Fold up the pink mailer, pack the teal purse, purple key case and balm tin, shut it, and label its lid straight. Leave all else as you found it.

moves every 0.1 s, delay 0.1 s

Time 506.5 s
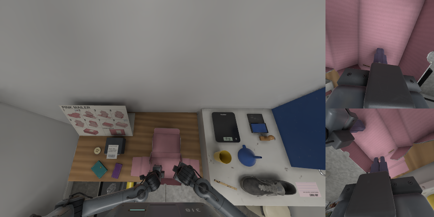C569 R526714226492600499540504591021e598637170 L497736226516596522496523403000e409646195 E500569

R514499506498482497540
R514500506498482497540
R515501506499482497540
R514502506499484497530
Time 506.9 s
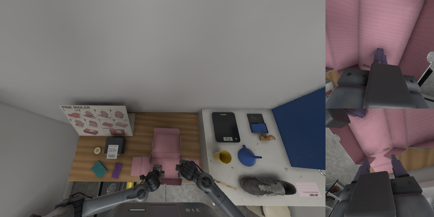C569 R532714228497600495513505599078e593637167 L497736226516596522496523403000e409646195 E500569

R509507504499490498500
R503512500
R501510495
R500505491
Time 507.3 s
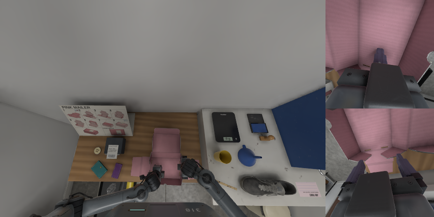C569 R534717228500600494505506600094e593638169 L497736226516596522496523403000e409646195 E500569

R497503490502500500500
R499504490504500500483
R503505493
R502504497500500500467
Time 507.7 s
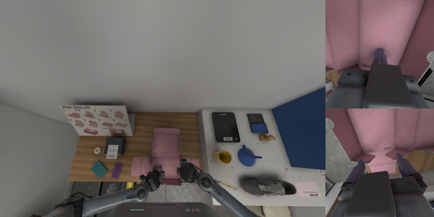C569 R534719225500600498504502600094e604636176 L496736226516596522495523403000e409646195 E500569

R498505499
R498506500499500500460
R499507500499500500462
R499507500499500500463
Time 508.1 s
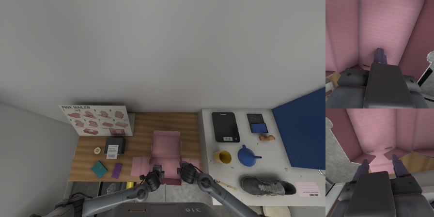C569 R533720225500600498505502600055e604636177 L496736226516596522496523403000e409646195 E500569

R498508500
R498508500500500500481
R499507499
R500507500501500500495
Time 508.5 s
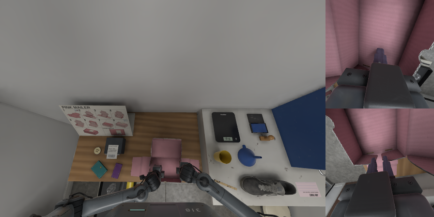C569 R533723225500600499505501600021e604637179 L496736226516596522496523403000e409646195 E500569

R500508500
R500508500501500500496
R500508500
R500506500
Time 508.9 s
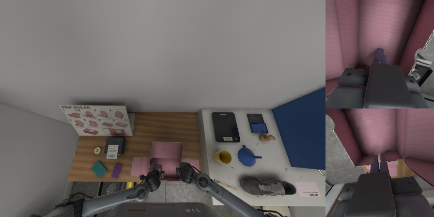C569 R532724225500600500505500600008e605637182 L496736226516596522496523403000e409646195 E500569

hold
hold
R500506499 L498504500499498499500
R500507499500500500503 L497499499499495499500
R500507500500500500503 L495487499498489500500
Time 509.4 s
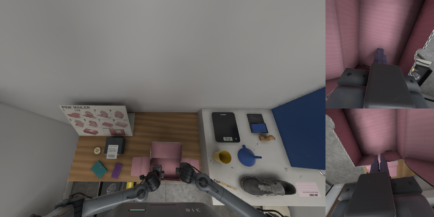C569 R532724225500600500505500600008e605637183 L496736226516596521498522402000e409645194 E500569

R500506500500500500503 L494476499497485500500
R500506500500500501503 L495470499497483499500
R500507500499500501503 L495469500497482499500
R500507499499500500503 L493470500497482500500
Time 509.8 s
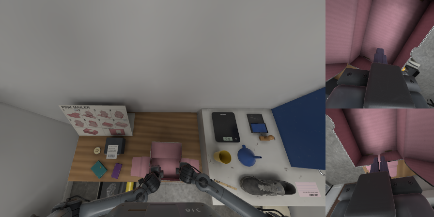C569 R532724225500600500504500600008e605637182 L494725226512597521520518404000e407644193 E500569

R500506499500500500503 L490473501497482500524
R500506500500500500503 L483481502497482499500
R500507500500500500503 L476491502496482500500
R500507500500500500503 L470497503496482500500
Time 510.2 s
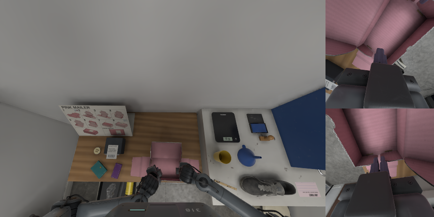C569 R532724225500600500504500600008e605637182 L488715226508598518546513412002e404643192 E500569

R500507500500500500503 L469500505497482500500
R500507499500501500503 L467501504497482500500
R500507499499501500503 L468501505497482499500
R500507500499500500503 L468503504497482499500
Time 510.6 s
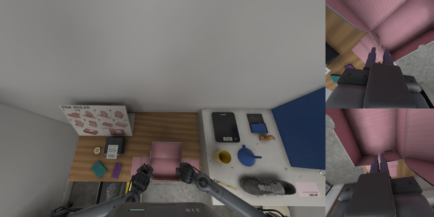C569 R532724225500600501505499600008e605637182 L475715228504599515569508428024e399637178 E500569

R500507500500500500503 L468506503497482500500
R500507500500500500503 L468509504497482500500
R500507500500500500503 L468511504497482499500
R500507499500500500503 L468512503497482499500
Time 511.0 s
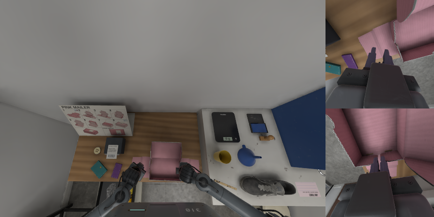C569 R532724225500600500505500600009e605637182 L461718229502599510586504450024e407630159 E500569

R500507499500500500503 L468513503497482500500
R500507500499500500503 L468513503497481500500
R500507500499500500503 L469513503497481500500
R499507500500500501503 L469513502497482500500
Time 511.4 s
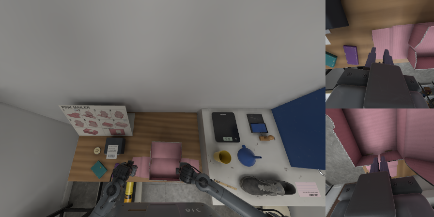C569 R532724225500600500505500600009e605637182 L448723230501600505597500476024e426630149 E500569

R500507500500500501503 L471512503497484500500
R500507499500500500503 L482507501498490500500
R500507499500500500503 L493502501
R500507499500500500503
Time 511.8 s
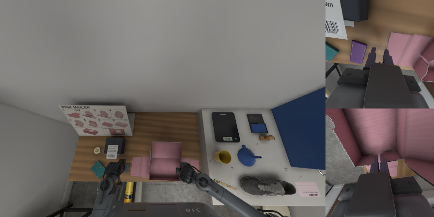C569 R532724225500600500505500600009e605637182 L438727231501600502600499495024e437631149 E500569

R500507500499500500503
R500507500499500500503
R500507499500500500503
R500507499500500500503
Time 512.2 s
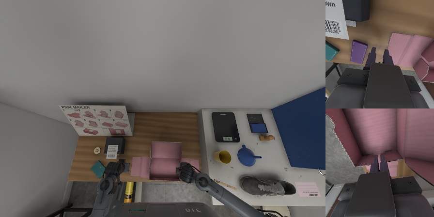C569 R532724225500600500505500600009e605637182 L438727231500600502600500495024e436631149 E500569

R500507500500500500503
R500507500500500500503
R500507500500500500503
R500507500500500500503
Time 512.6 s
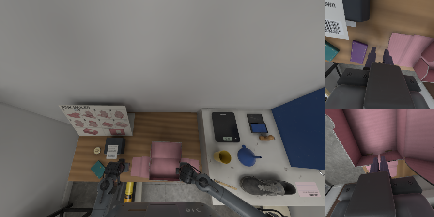C569 R532724225500600500505500600009e605637183 L438727231500600502600500495024e436631149 E500569

R500507499499500500503
R500507499499500500503
R499507500500500500503
R499507500500500501503
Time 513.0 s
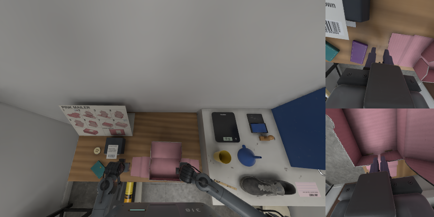C569 R532724225501600500505500600009e605637183 L438727231500600502600500495024e436631149 E500569

R499507500500500501503
R500507499500500500503
R500507499500500500503
R500507500499500500503
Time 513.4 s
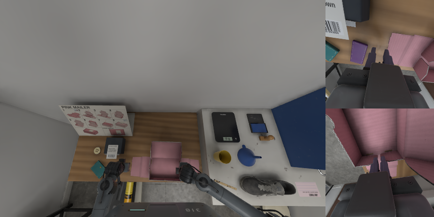C569 R532724225500600501505499600010e606637183 L438727231500600502600500495024e436631149 E500569

R500507500499500500503
R500507500500500500503
R500507499500500500503
R500507499500500500503
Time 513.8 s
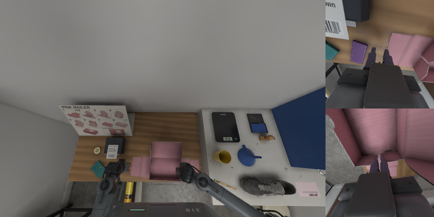C569 R532724225500600500505500600010e605637182 L438727231500600502600500495024e436631149 E500569

R500507499500500500503
R500507500500500500503
R500507500499500500503
R500507500499500500503
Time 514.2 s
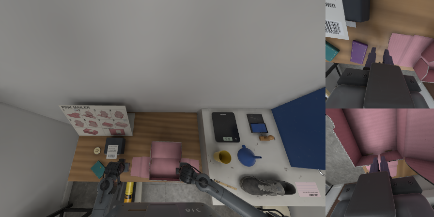C569 R532724225500600500505499600010e605637182 L438727231500600502600500495024e436631149 E500569

R500507499500500500503 L503500500501500500476
R500507499500500501503 L509501501
R500507499500500501503 L519502501503500499500
R500507500500500500503 L532503502505500498500
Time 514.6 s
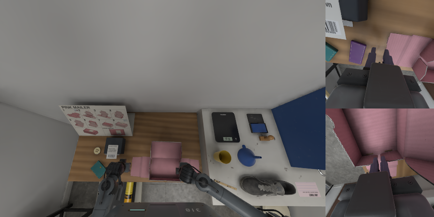C569 R532724225500600500505500600010e605637182 L441728232501600503600500495024e434631149 E500569

R500507500499500500503 L542504502506500497500
R500507500499500500497 L547504503506500496500
L547503502506500497500
L546503502506500497500
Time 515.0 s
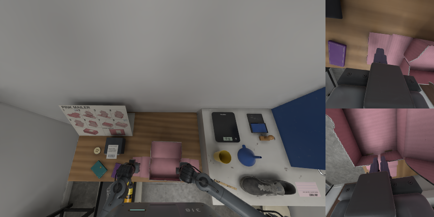C569 R532724225500600500504500600010e605637182 L460729233505599512600495495000e431632151 E500569

L542503499504501498500
L539501498
R499506498 L534500498
L530500503
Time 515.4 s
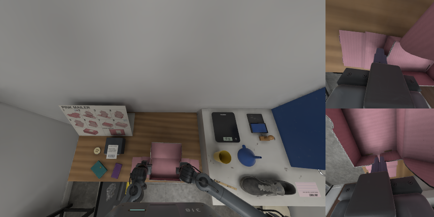C569 R532724226500600501505499600003e605637182 L477730232507598517600494494000e435636155 E500569

L530500509500500499500
L522500514
L514500513
L507499507
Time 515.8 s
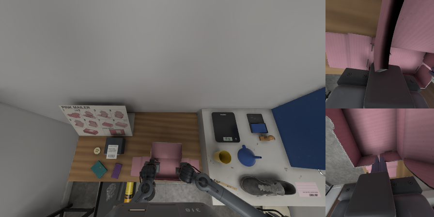C569 R532724225500600501505499600003e605637183 L489730237507598517600493494000e441640161 E500569

hold
hold
L497500498
L494501494
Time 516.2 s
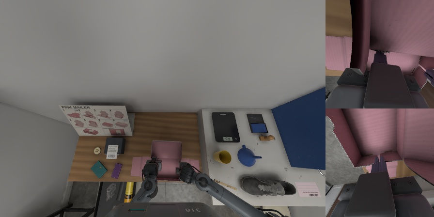C569 R532724225500600501505499600003e605637183 L490730238508598517600493494000e441640161 E500569

L487501490
L479500486
L468500487
L460499492
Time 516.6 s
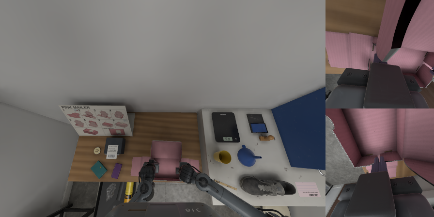C569 R532724225500600501504499600003e605637183 L483730233508598517600493494000e436636155 E500569

L454498496499500501524
L450497498496500502500
L449497498494500502500
L449497498494500503500e502494493
